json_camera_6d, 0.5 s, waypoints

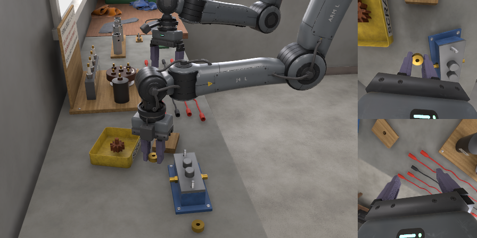R -42 -176 1172, -3 93 37, -78 -25 57, 94. L -67 99 921, -1 87 50, 96 15 -25, 27. Base. Camera 1465, 0 -87 -50
{"right": {"position": [-0.042, -0.176, 1.172], "rotation": [-0.625, 0.267, -0.733, -0.780, -0.253, 0.573], "gripper": 0.094}, "left": {"position": [-0.067, 0.099, 0.921], "rotation": [0.291, -0.477, 0.829, 0.957, 0.153, -0.247], "gripper": 0.027}, "base": [0.000, 0.000, 0.000]}

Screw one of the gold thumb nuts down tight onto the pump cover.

{"right": {"position": [-0.041, -0.176, 1.173], "rotation": [-0.625, 0.267, -0.733, -0.780, -0.254, 0.573], "gripper": 0.094}, "left": {"position": [-0.032, 0.073, 0.915], "rotation": [-0.539, -0.425, 0.727, 0.842, -0.266, 0.469], "gripper": 0.018}, "base": [0.000, 0.000, 0.000]}
